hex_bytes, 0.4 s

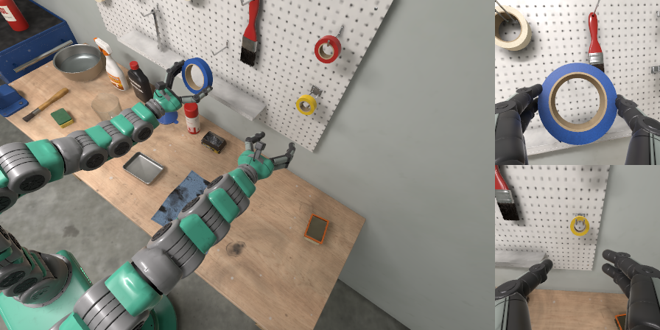R 129 601 438, 54 22 81, 84 -8 -53, 74, tips 0 -46 146, 12 45 147, -12 45 147. L -121 601 681, 67 -18 72, 74 14 -65, 103, tips 0 62 146, 12 -58 147, -12 -60 147. Camera 1105, 7 85 51, 100 -8 0

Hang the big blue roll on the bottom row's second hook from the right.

8008008008008008006A18008008008008008008008008008DD7428B887F90C7EC4BE800800800800800800800800800
